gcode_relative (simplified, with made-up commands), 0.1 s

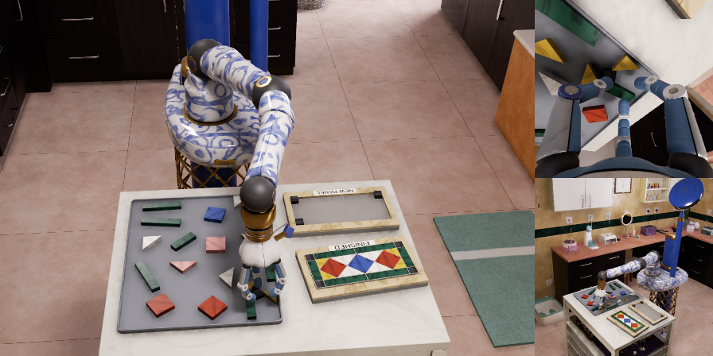R 709 107 869, 14 2 -99, 98 17 14, 36, tips 0 -26 147, 22 13 147, -22 13 147. Base. Camera 1767 32 2001, -79 6 -61, 7 100 1

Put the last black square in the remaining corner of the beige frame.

G91 G1 X0.2 Y-0.2 Z-1.0 A0.0 B0.0 C0.0 S35.8
